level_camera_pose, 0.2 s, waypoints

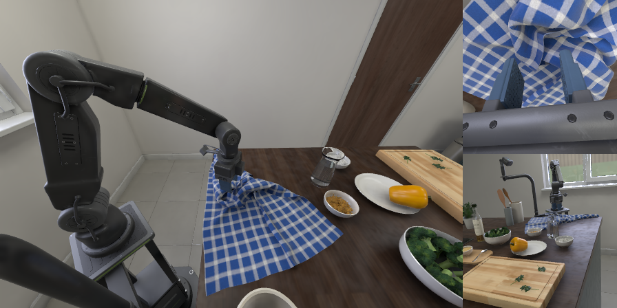R -8 391 370, 0 100 0, 39 0 92, 44. Camera 492, 0 59 81, 100 0 0
R498598343500600500539500592044

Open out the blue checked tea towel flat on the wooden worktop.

R500593347500600500560500580044
